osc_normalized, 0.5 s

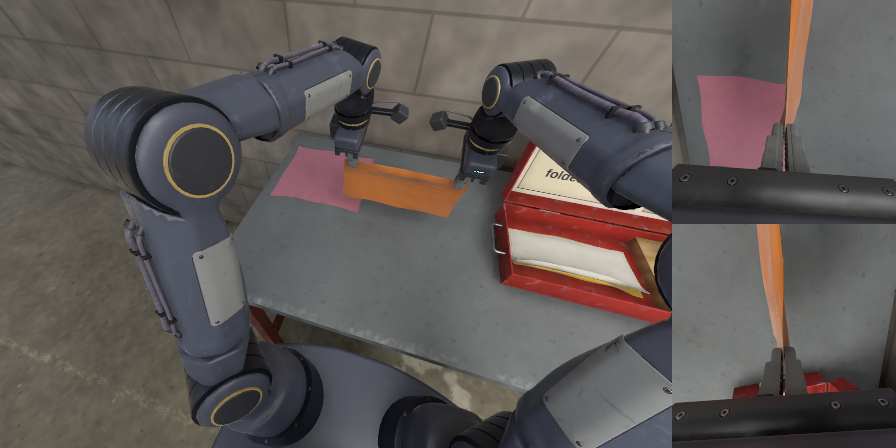R 525 -114 196, 20 0 -98, 98 0 20, 2. L 527 126 197, 20 0 -98, -98 0 -20, 3. Base. Camera 44 22 590, 59 18 -79, 29 -96 0

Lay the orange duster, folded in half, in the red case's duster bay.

[0.032, -0.043, 0.001, 0.009, -0.005, -0.004, 1.00, 0.029, -0.041, 0.003, 0.004, -0.010, -0.001, 0.91, 0.000, 0.000, 0.000]
